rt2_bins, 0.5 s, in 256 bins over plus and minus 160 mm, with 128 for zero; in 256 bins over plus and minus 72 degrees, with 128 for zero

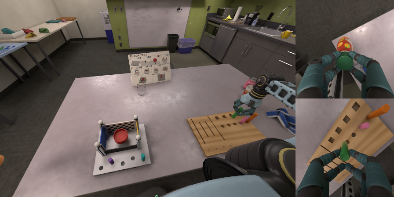R 244 -711 918, 0 0 -100, -91 -42 0, 14, tips 19 -15 130, 19 16 130, -19 7 128, -19 -5 127. L 490 470 1147, 0 0 -100, 74 -67 0, 16, tips 19 16 130, 19 -16 130, -19 -13 130, -19 12 130. Base. Camera 126 -35 1426, 64 -31 -70, -43 -90 0

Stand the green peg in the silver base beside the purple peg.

0 175 211 144 128 128 128 255 128 128 128 128 128 128 128 128 128 128 128 128 128 128 128 128 128 128 254 128 128 128 128 128 128 128 128 128 128 128 128 128 128 128
